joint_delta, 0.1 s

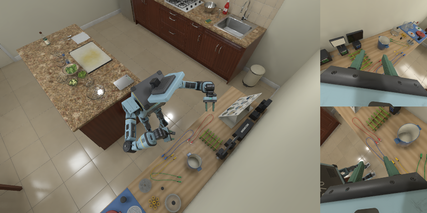R joints 98 40 -46 109 -79 94 6, 454 -124 371, 11 55 -82, 90 -41 -15, 56. L joints 62 55 -4 119 -97 82 1, 500 299 391, 66 -54 -52, -64 -77 -1, 50. Torso joints 466. Base. Camera 784 -491 1643, -41 32 -85, 63 77 -2

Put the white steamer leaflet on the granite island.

R500501501502500500502500 L499501501503501500502500 B502530508
